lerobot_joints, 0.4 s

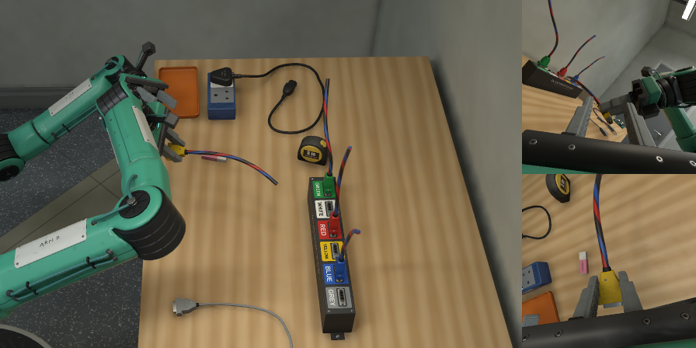R joints 117 28 -110 105 -101 80 -54, 643 -121 143, 51 -16 -85, -69 -67 -28, 27. L joints 44 4 -13 76 -67 73 -33, 691 9 165, -2 -96 28, -84 17 52, 44. Torso joints 515. Camera 27 -1163 1429, 42 51 -75, 79 -62 2
{"right_j1.pos": 117.5, "right_j2.pos": 28.5, "right_j3.pos": -109.5, "right_j4.pos": 105.2, "right_j5.pos": -101.0, "right_j6.pos": 79.6, "right_j7.pos": -53.5, "right_grip.pos": 25, "left_j1.pos": 44.4, "left_j2.pos": 4.5, "left_j3.pos": -12.6, "left_j4.pos": 75.6, "left_j5.pos": -66.9, "left_j6.pos": 72.8, "left_j7.pos": -32.6, "left_grip.pos": 40, "t1.pos": 515.2}

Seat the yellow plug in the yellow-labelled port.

{"right_j1.pos": 118.3, "right_j2.pos": 25.8, "right_j3.pos": -110.1, "right_j4.pos": 105.6, "right_j5.pos": -110.2, "right_j6.pos": 82.1, "right_j7.pos": -34.2, "right_grip.pos": 0, "left_j1.pos": 41.0, "left_j2.pos": 6.4, "left_j3.pos": -14.4, "left_j4.pos": 82.5, "left_j5.pos": -71.1, "left_j6.pos": 65.3, "left_j7.pos": -22.0, "left_grip.pos": 40, "t1.pos": 515.1}
